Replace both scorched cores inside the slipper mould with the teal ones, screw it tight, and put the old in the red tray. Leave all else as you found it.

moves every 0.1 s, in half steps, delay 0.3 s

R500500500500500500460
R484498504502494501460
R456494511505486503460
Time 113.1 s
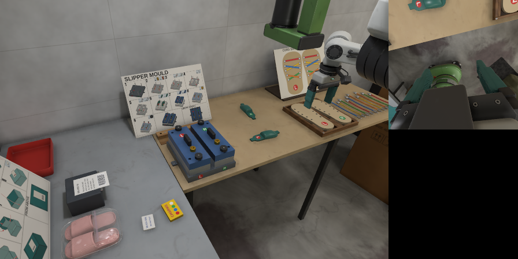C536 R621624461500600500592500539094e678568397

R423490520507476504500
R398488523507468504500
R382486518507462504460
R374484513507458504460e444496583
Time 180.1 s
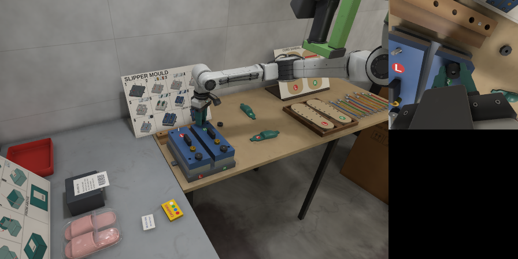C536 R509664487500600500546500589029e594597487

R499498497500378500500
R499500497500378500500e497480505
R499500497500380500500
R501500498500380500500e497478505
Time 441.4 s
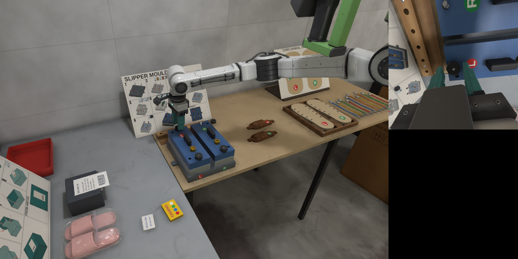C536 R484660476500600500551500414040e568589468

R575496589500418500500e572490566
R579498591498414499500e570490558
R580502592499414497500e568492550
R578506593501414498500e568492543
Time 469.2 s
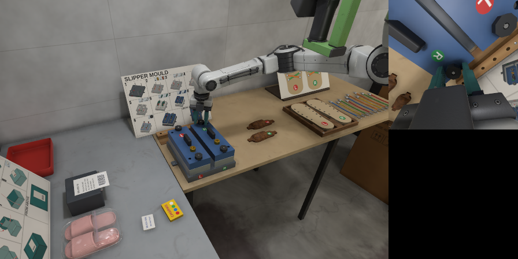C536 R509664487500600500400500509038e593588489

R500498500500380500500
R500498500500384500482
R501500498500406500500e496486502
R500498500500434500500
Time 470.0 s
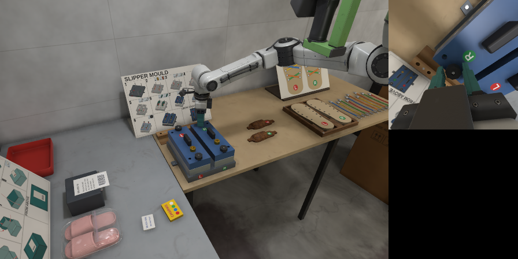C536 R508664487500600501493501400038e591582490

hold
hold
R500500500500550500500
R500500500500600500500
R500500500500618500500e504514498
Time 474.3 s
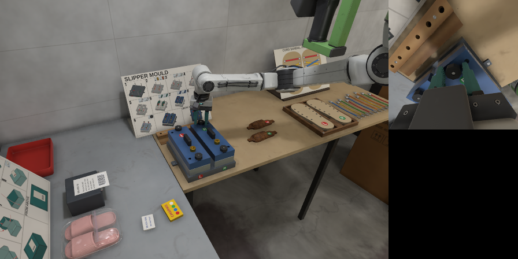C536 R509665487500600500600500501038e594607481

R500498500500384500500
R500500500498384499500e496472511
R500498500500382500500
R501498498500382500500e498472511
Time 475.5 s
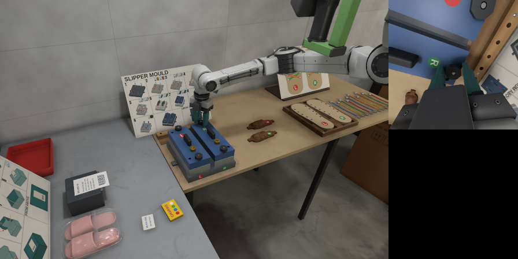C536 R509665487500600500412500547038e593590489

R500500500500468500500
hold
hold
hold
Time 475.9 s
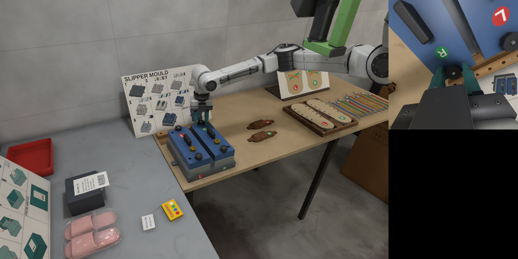C536 R508665487500600500400500491038e592588489

hold
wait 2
R501500498500546500500e500502500
R501500498500592500500
R501500498500608500500
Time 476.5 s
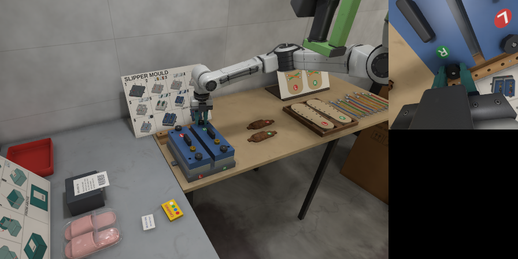C536 R508665487500600500401500489029e592587489

R501500498500610500500e502516497
R501500498500610500500
R501500498500610500500
R501500498500610500500e501520494
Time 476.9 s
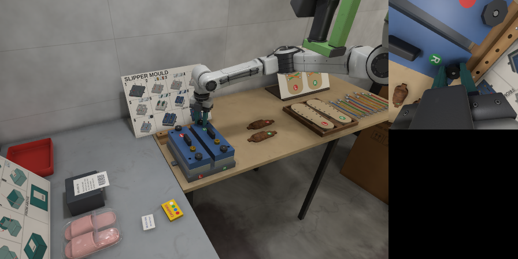C536 R508665487500600500414500550029e593590489

R500500500500612500500
R500500500500612500500
R501500498500610500500e501522491
R501500498500610500500
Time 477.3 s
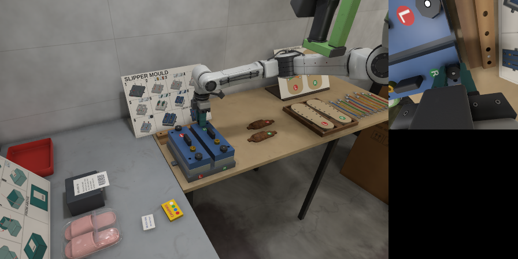C536 R508665487500600500478500598029e594594488

R501500498500610500500
R501500498500610500500e500524488
R501500498500610500500
R501500498500612500500e501524487
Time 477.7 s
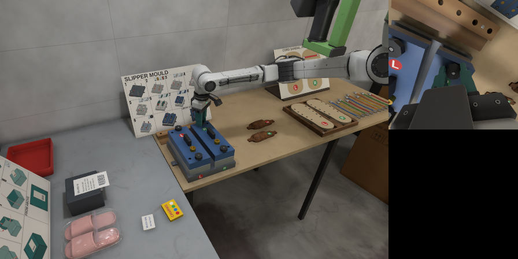C536 R508665487500600500557500582029e594599486

R501500498500608500500
R501500498500586500500
R501500498500560500500
R501500498500532500500
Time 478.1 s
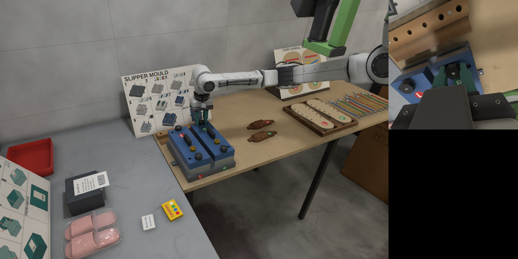C536 R508665487500600500599500514029e594604483

R501500498500512500500
hold
hold
R501500498500518500500e501498503
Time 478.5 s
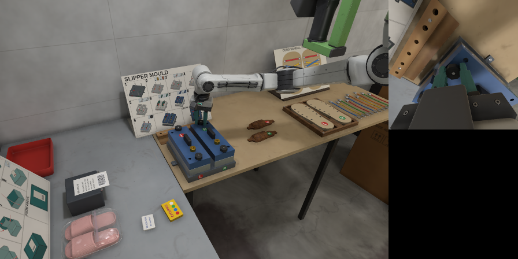C536 R508665487500600500597500477029e594608481

R501500498500534500500
R501500498500542500500
R500500500500540500500
R500500500500528500500
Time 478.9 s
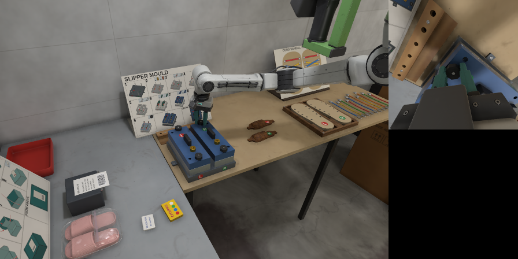C536 R508665487500600500595500469029e594608481

hold
hold
hold
hold
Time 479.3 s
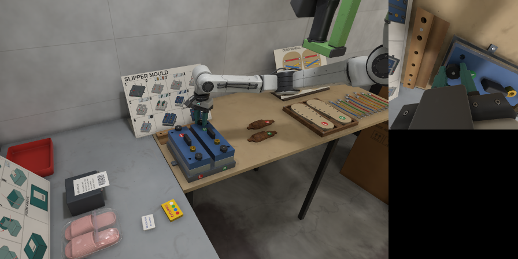C536 R508665487500600500586500450029e594609479

R502500501500504500511
hold
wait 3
R499498497
hold
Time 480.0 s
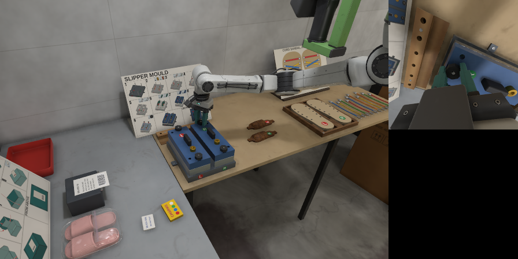C536 R508665487500600500586500449031e594610479

hold
hold
R500478500
R506458501500496500500
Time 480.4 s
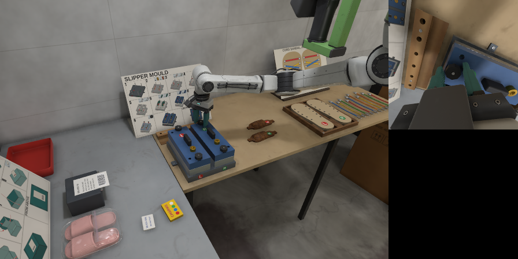C536 R509665487500600500585500448040e594610479

R530458504500488500500e528492524
R560472505500478500540e557504529
R592484510500468500540e587516533
R614492512498462499540e611504545
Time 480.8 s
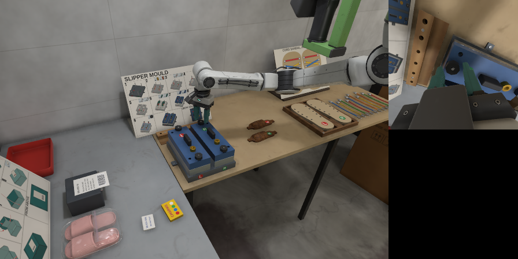C536 R510659487500600500587500450040e594609480

R626496512498458499540e626478554
R628498511498456499533e630474544
R631504510499456497500e627488524
R628508511499458497500e628498508
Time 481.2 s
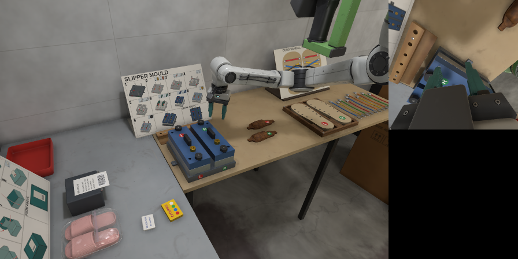C536 R530656489499600501596501472054e612610488

R626516512498458499500e628500497
R624526511498456499500e624498487
R614548512499456497500e613500478
R595566508499460497500e592504473
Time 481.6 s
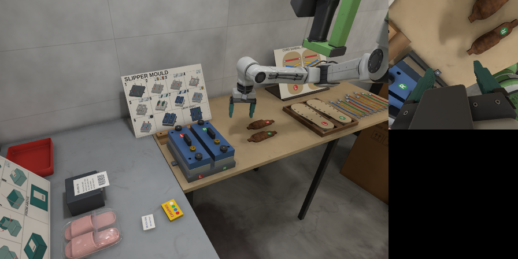C536 R558657491499600501600501504082e640607493

R561572503498468499500e557508478
R530562501500476500500
R511536502500486500500
R504512500
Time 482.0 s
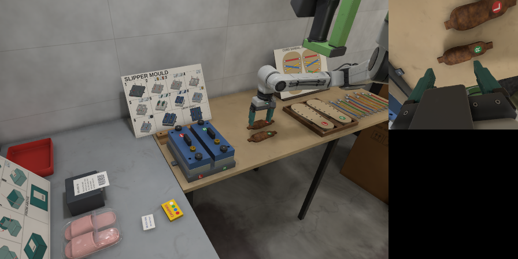C536 R580669493500600500594500534082e664607489

hold
hold
R498514499
R498532499
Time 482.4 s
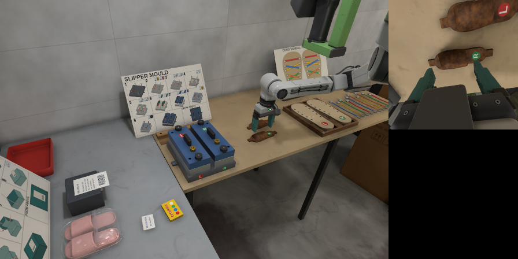C536 R582675493500600499591501542082e668609487

R501540498
R501540498
R500536500
R501530498
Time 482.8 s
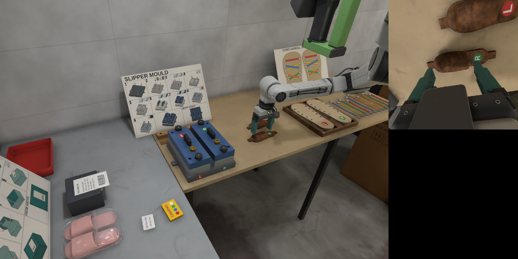C536 R582680493500600499591500542082e667610486

R498516499
R500506500
R500500500
R501498498501500498478
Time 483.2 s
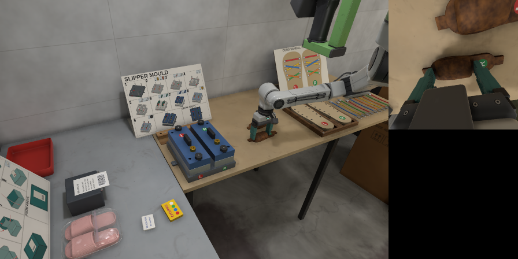C536 R582687493500600499591500542082e666614484

R500498500
hold
hold
hold
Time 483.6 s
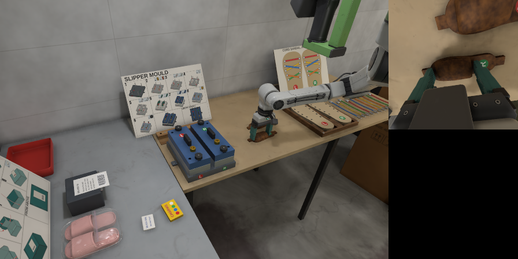C536 R582687492500600500591500542082e666614484

hold
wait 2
R500472500e505484508
R500440500e510472515
R500412500e511462521
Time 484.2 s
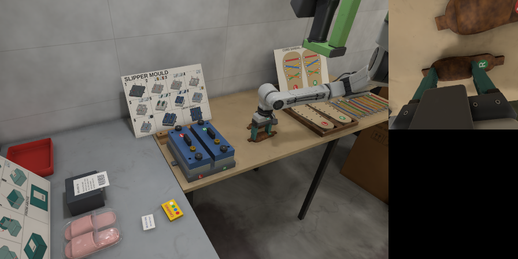C536 R582687493501600500591500542071e666614484

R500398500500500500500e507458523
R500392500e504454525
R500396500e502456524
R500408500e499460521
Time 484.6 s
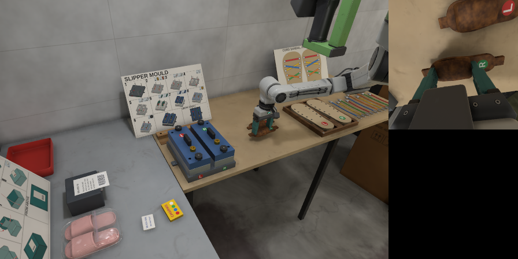C536 R582677493500600500591500542071e667609486

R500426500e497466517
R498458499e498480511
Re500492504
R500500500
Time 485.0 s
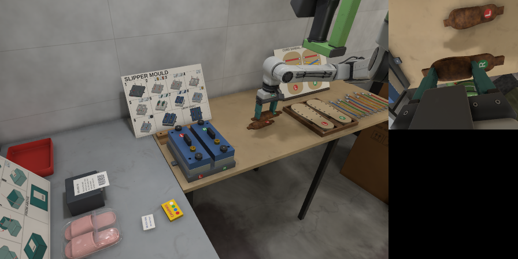C536 R582655493500600500591500542071e668600491

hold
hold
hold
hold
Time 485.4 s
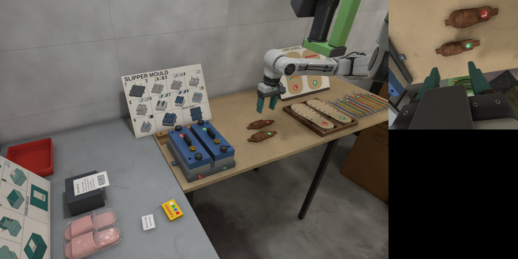C536 R582650493500600500591500542060e668597492

R500524496500500500522
R500552493
R501582494500498500500
R502598497e502542478
R501592498500498500500e500536481
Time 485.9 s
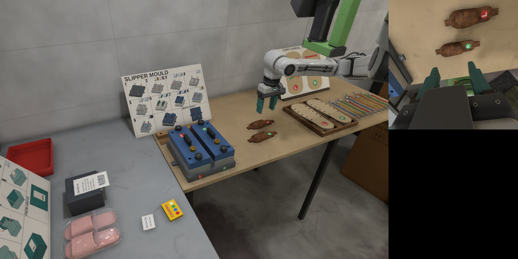C536 R582652492500600500591500542060e668598492

R500568500e498528485
R500536500502498501500e499514490
hold
R500500500
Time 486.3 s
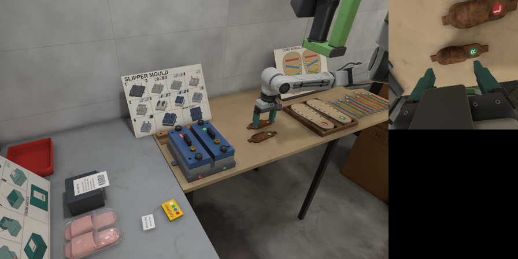C536 R582671492500600500590500543082e668607488

hold
R500502500
R500514500
R500530500
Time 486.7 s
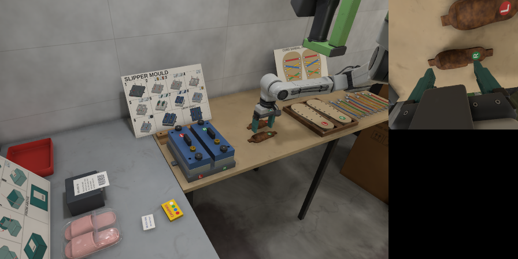C536 R582675492500600500590500544082e668609486

R500540500
R500540500
R500536500
R500528500
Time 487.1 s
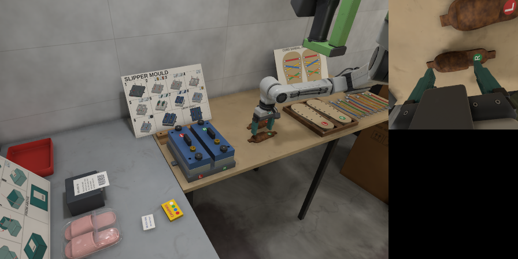C536 R582680492500600500590500544082e667610486

R499518497
hold
hold
R502498501500500500478
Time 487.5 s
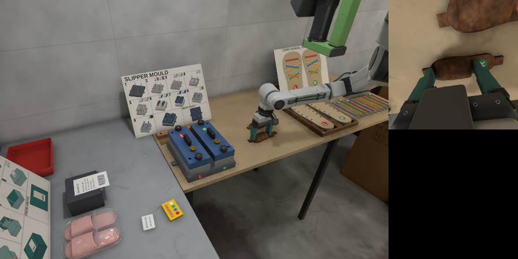C536 R582687492500600500590500544082e666614484

hold
hold
hold
hold
hold
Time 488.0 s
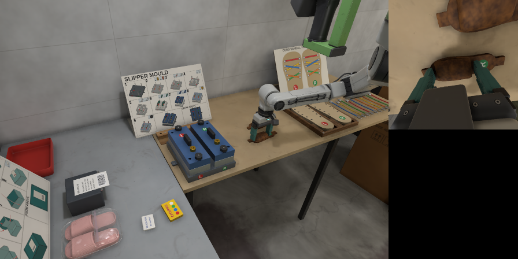C536 R582687492500600500590500544079e666614483

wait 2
R500470500
R500440500e506474517
R500414500e506462525
R498398499e504458525
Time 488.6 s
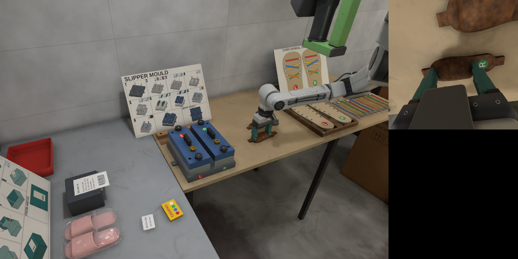C536 R582687492500600500590500544071e666614483

R498392499e502454524
R500394500e500454523
R500408500e498458522
R500428500e497466517
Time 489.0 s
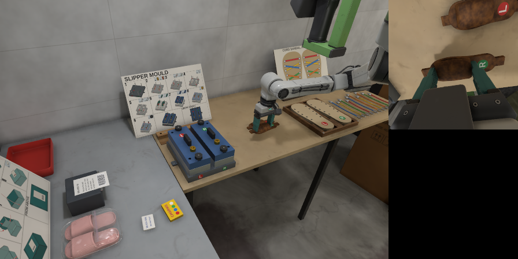C536 R582671492500600500590500544071e668607487

R498458499e497480510
Re500492504
R500498500
hold
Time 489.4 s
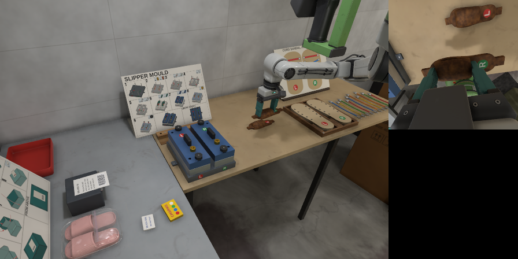C536 R582652492500600500590500544071e668599492

hold
hold
B501501501
B503502504
B507505507
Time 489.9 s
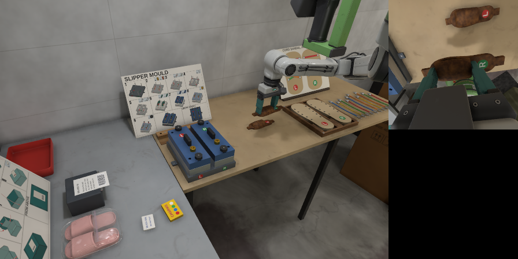C536 R582650492500600500590500544071e668598492

B511508511
B514511516
B517513519
B520515522
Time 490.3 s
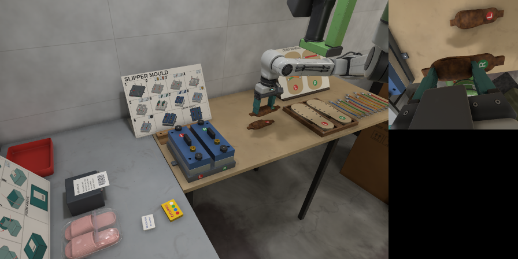C536 R577650492500600500589500545071e664598493

B524518526
B527521530
B529523533
B531524535
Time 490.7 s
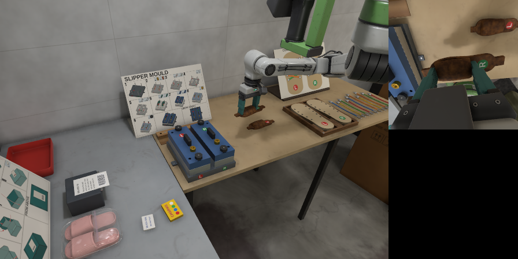C536 R558650491500600500586500551071e647598497

B533526537
B535528539
B537529541
B538530542
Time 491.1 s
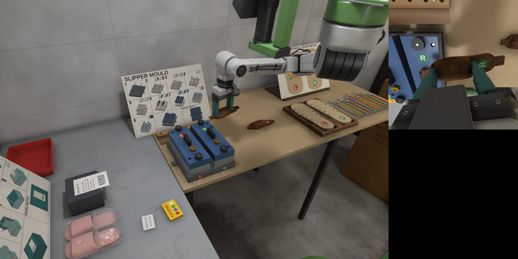C536 R528650486500600500580500560071e616598502

B539530543
B539531544
B539531544
B539531543
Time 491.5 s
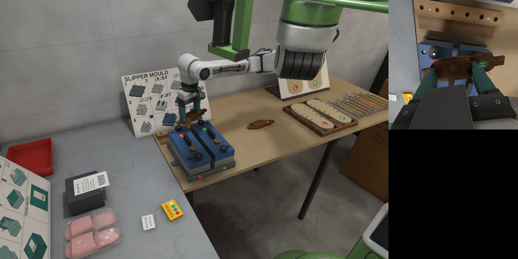C536 R491650477500600500572500570071e577598504

B539531543
B538530542
B536529541
B535527539
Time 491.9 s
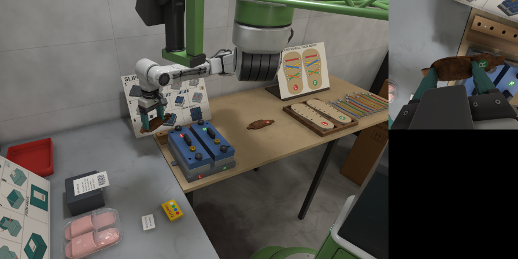C536 R454650462500600500562500579071e536598500

B533526537
B531525535
B529522532
B526520529
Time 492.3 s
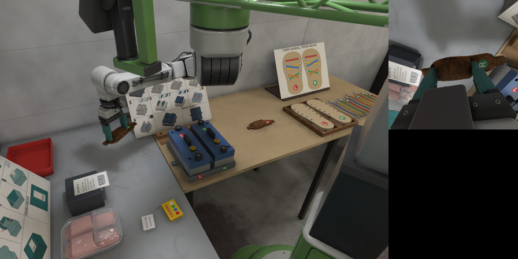C536 R421650443500600500551500586071e497598492

B523518526
B521516523
B518513519
B514510515
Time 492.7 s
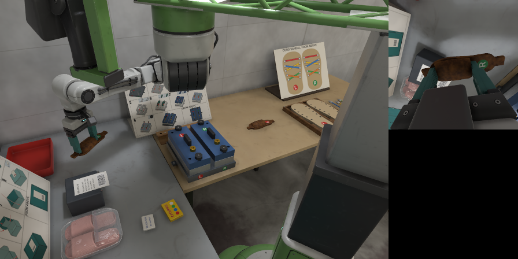C536 R398650426500600500543500590071e468598481

B510508511
B506505507
B503502504
hold
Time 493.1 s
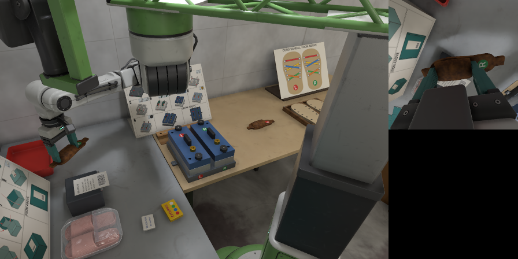C536 R386650416500600500538500593071e451598474

hold
hold
R481498521500492500500
R456498546500482500500
